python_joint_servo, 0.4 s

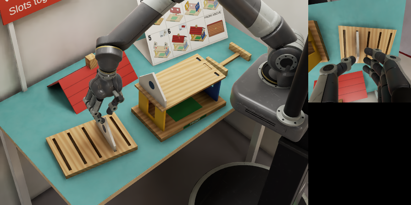R joints -28 42 18 95 -26 45 -29, 515 411 161, 4 11 -99, 38 92 11, 21, tips 0 -23 176, 30 21 178, 0 21 178, -30 22 178. Torso joints 818. Camera -325 1272 1443, 41 -57 -72, -79 -61 3
arm.servo_j([-0.484, 0.736, 0.307, 1.658, -0.448, 0.793, -0.499])
arm.gripper.move(0.021)
arm.move_thumb(0.000, -0.023, 0.176)
arm.move_index(0.030, 0.021, 0.178)
arm.move_middle(0.000, 0.021, 0.178)
arm.move_ring(-0.030, 0.022, 0.178)
torso.move(0.818)

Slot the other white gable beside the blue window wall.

arm.servo_j([-0.505, 0.814, 0.279, 1.660, -0.453, 0.692, -0.449])
arm.move_thumb(0.000, -0.021, 0.176)
arm.move_index(0.030, 0.019, 0.178)
arm.move_middle(0.000, 0.019, 0.178)
arm.move_ring(-0.030, 0.020, 0.178)
